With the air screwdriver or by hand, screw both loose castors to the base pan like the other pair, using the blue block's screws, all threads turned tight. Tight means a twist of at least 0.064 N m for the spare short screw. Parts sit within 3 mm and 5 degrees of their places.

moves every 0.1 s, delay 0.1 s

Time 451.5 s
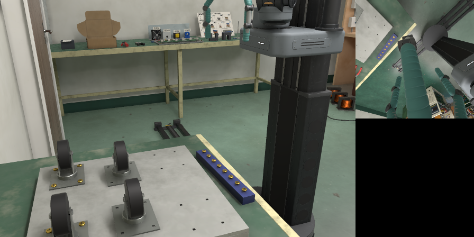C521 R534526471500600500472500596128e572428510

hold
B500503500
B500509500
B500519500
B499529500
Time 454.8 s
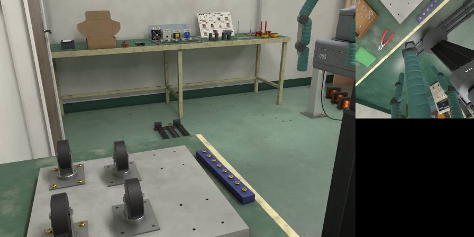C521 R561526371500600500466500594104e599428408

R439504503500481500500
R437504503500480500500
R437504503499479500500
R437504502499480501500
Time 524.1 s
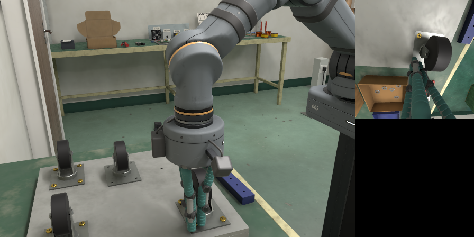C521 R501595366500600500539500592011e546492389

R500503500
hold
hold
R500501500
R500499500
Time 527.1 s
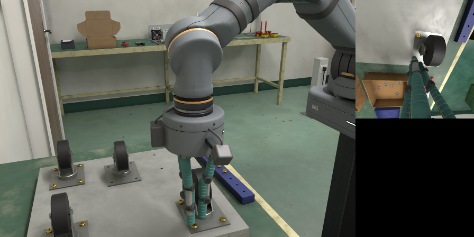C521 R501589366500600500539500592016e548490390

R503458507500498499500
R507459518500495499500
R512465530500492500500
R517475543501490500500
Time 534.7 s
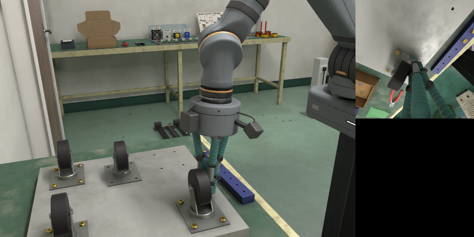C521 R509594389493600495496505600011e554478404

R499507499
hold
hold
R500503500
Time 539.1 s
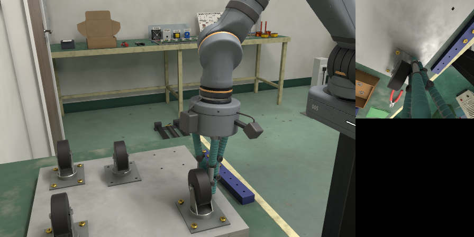C521 R509594389493600495496505600010e554478405

R500501500
R499502500
R499503500
R500503500
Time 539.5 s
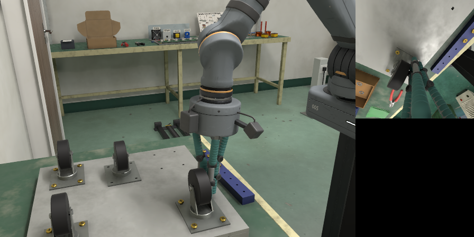C521 R509595389493600495496505600010e554478404

R500504500
R500505500
R500506500
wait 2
R500503500
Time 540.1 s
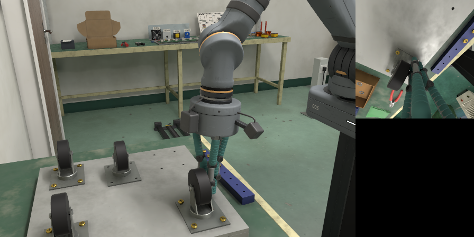C521 R509595389493600494496505600010e553478404

R500499500
hold
hold
hold
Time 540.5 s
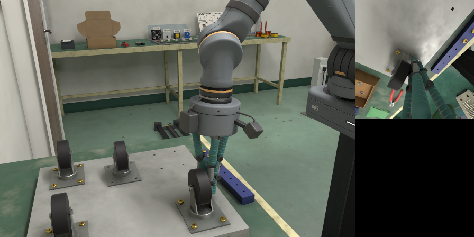C521 R509594389493600495496505600010e554478405

hold
R500501499
R500503499
R500503500
R500504500
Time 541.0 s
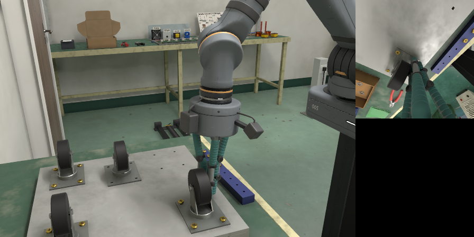C521 R509595389493600495496505600010e554478404

R500505500
R500506500
hold
hold
R500503500
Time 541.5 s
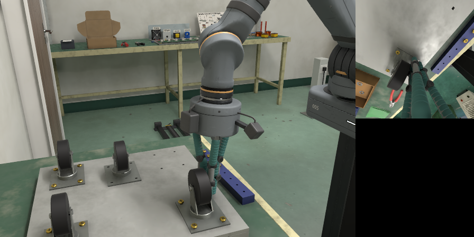C521 R509595389492600494496505600010e554478404

R500500500
R500499500
R501499501
hold
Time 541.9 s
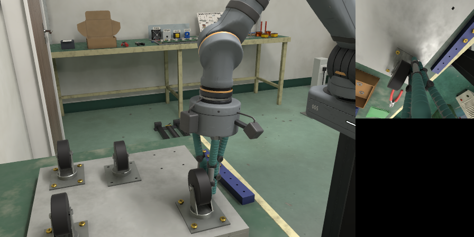C521 R509594389493600495496505600010e554478404

R500500500
R499502499
hold
R500502500
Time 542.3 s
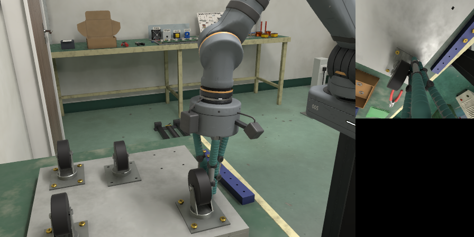C521 R510595389493600495496505600011e554478404

hold
hold
R499503500
R499504500
R499505500
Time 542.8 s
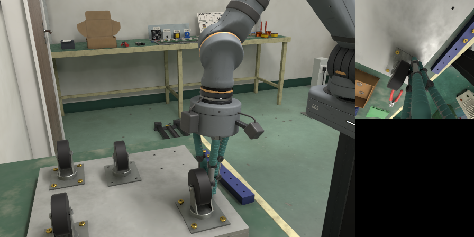C521 R510595389493600495496505600010e554478404

R499506500
hold
hold
R500503500
R500500500
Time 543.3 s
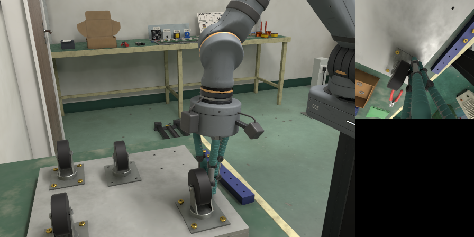C521 R510595389493600494496505600010e553478404

R500499501
hold
hold
hold
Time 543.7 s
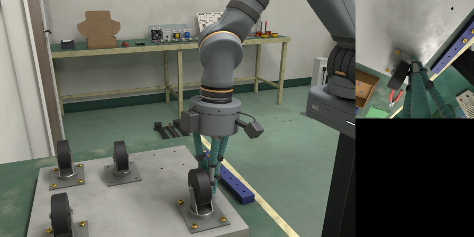C521 R510594390493600495496505600010e554478405

R499502500
hold
R499502500
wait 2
R499503500
R499504500
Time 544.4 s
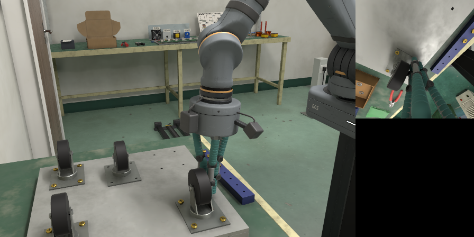C521 R509595390493600495496505600010e553478405

R499505500
hold
R499506500
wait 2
R500503500
R500500500
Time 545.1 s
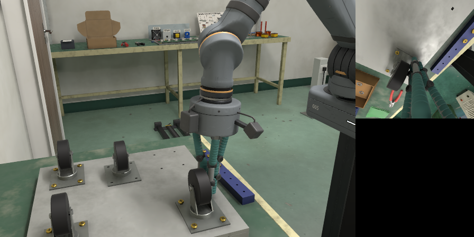C521 R509595390493600494496505600010e553478405

R500499499
R500499498
hold
R500501499
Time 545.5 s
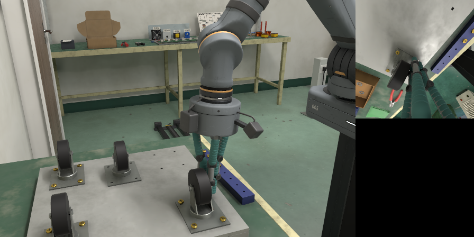C521 R509594389493600495496505600010e554478405

hold
R500502500
R500503500
R500504500
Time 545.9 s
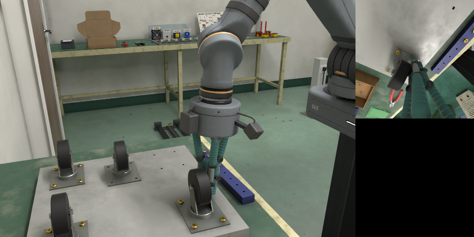C521 R509595389493600495496505600010e553478404

R499503500
R500503500
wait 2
R500501500
R500500500
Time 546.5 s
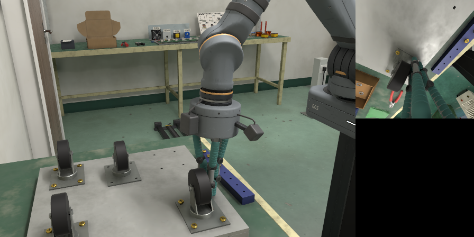C521 R509595389493600494496505600010e553479404

R499499500
hold
hold
hold
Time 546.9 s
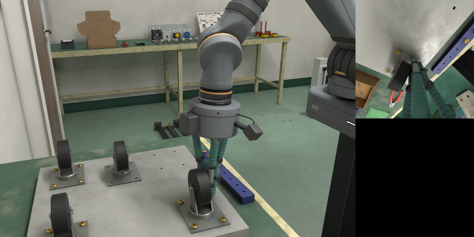C521 R509595389493600495496505600010e553479404

R500502499
R499503499
hold
R500501500
R499501500
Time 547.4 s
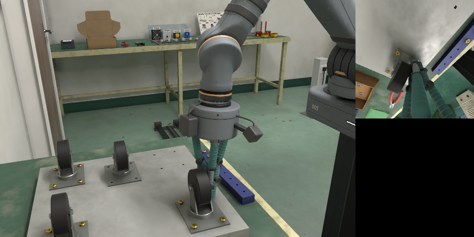C521 R509596389493600495496505600011e553479404

hold
hold
R499501500500501500510
R499501500500501500505
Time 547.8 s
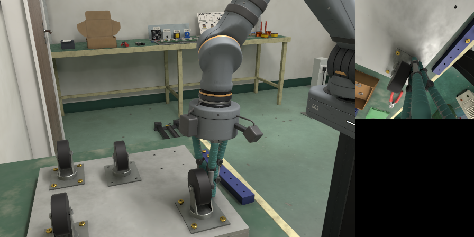C521 R509596389493600495496505600011e552479404

hold
hold
R501499500
R501496500
R501487501500498500500
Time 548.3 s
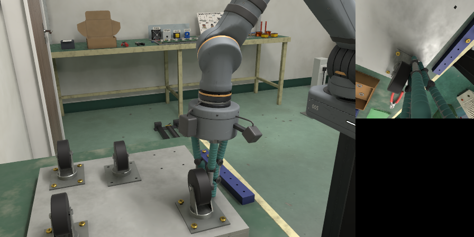C521 R509596389493600495497505600016e552479404

R502475502500497500500
R503467503500490501504
R502464503501478501500
R502470503502465502500
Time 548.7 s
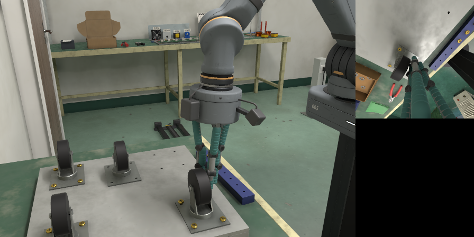C521 R510586389492600494489505599016e558474407

R501481503502455503500
R502491503502450503500e503495507
R501497503502449503500e499498506
R501500503502448503500
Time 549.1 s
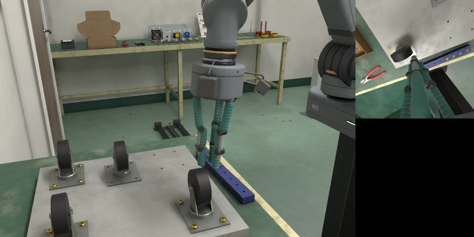C521 R511577391492599492433500574020e563470411

R500501503502448504500
R500500503501448505500
R501500503502448505500
R501501502502449506500
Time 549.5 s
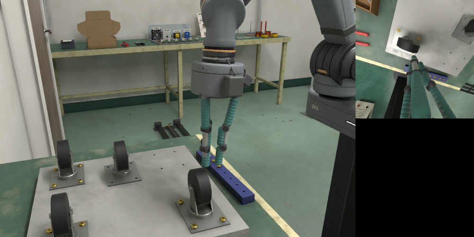C521 R511577392493599490400493504020e561468414

R500504502502449506500
R500511501502451505500
R499520499501456505500
R499526498501467504500
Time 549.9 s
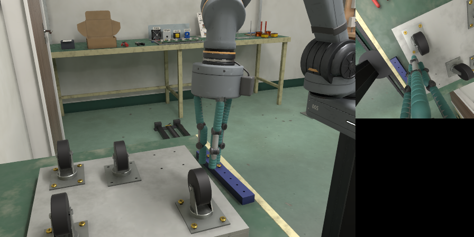C521 R511579393493599488426486434020e559468418

R498527498500480503500
R498522497500491502500
R499514498500497501500
R500507499
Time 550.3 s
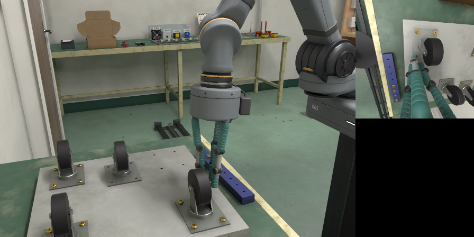C521 R510590392493599486454485412020e550472416

hold
R500500500
hold
hold
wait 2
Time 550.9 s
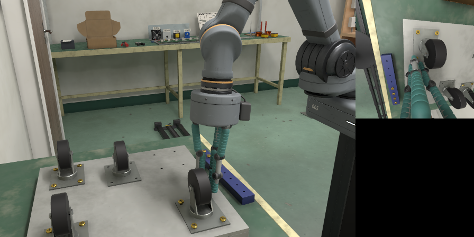C521 R510592391493599486455484412020e549473416

hold
R500503499
R500506499
R500507499500499500500
R499506499
R500505499500499500500
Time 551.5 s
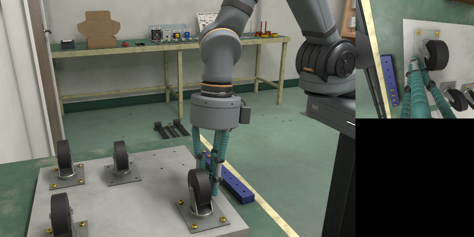C521 R510594391493599486455484412020e548473415

R500504499
R500503500500499500500
R499502500
R500501500
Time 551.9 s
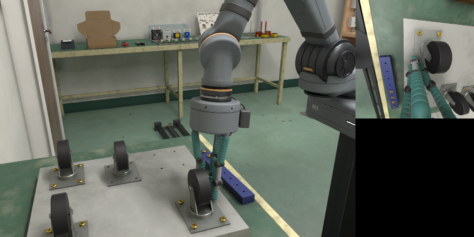C521 R510596391493599486456484411020e546474414

R500500500500501500480
hold
R500500499500501500500
R500500500500501500500
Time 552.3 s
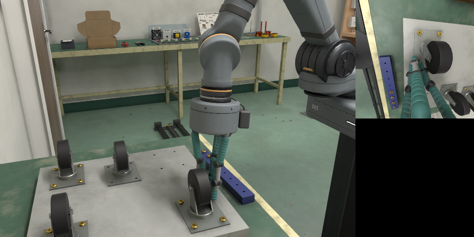C521 R510596391493599486456485412016e546475414

R500500500500502500500
hold
R500500500500505500500
R501500499500521500500
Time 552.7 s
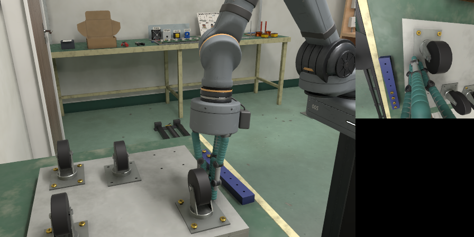C521 R510596391493599486454485413014e546475414

R502500498500538500500
R502500497500546500500e517501481
R502500496499547500500
R501500496499547500500
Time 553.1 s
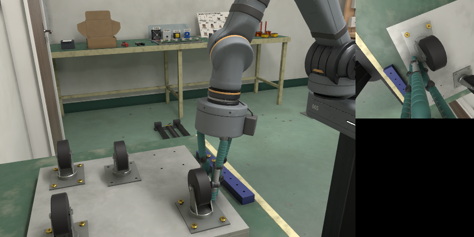C521 R511596390487599492419485444014e552474408

R501500496499544500500
R500500497498528500500
R500500499498507500510
R500500501499484499505
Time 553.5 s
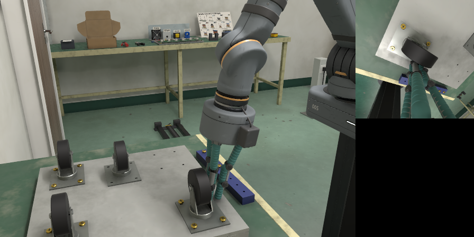C521 R512596389484599501401484498014e557476402

R500500503499466499500
R499500504499456500500
R498500505499452500500
R497500503500449500500
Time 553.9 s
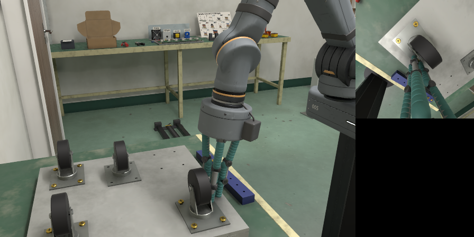C521 R511596389485599495407485466019e553475407

R496500502500450499500
R497500501499467499500
R499500501499488500481
hold
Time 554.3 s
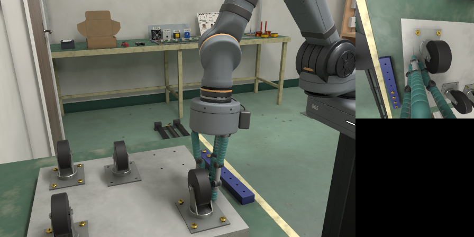C521 R510596391493599486455485412019e546475414

R501500499500502500500
hold
R500500499500502500500
hold
